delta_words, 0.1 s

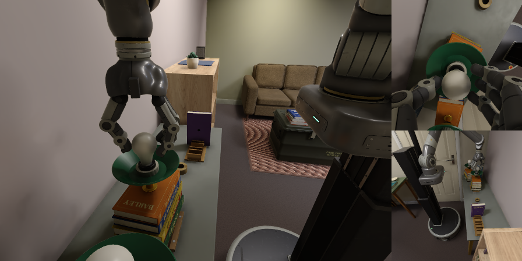R -110 216 357, -1 100 -1, 98 1 19, 63, tips 0 -41 176, 30 34 178, 0 46 178, -30 34 177. Base. Camera 510, 1 46 89, 100 -2 0

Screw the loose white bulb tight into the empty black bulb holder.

R right 0 ccw 27 open 5t500493500i500508501m500498500r500506501
